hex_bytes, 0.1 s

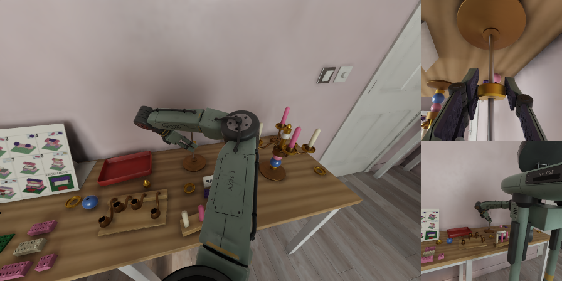R -98 429 548, 58 75 31, -46 0 89, 36. Base. Camera 563, 0 59 80, 100 0 0

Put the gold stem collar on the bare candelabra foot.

88C7FC89A800800800B8B800800800
